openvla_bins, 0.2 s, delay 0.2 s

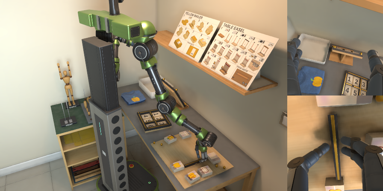R 393 436 1665, 4 86 50, 38 45 -81, 22, tips 0 -20 145, 12 19 147, -12 19 146. L -29 -425 2106, 76 26 60, 52 32 -80, 126, tips 0 75 145, 12 -74 147, -12 -74 147. Base. Camera 1268, -3 -86 -50

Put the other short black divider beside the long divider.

128 128 128 128 128 128 44 128 128 128 128 128 128 128 128 128 128 128 128 128 128 128 255 128 128 128 128 128 128 128 128 128 128 128 128
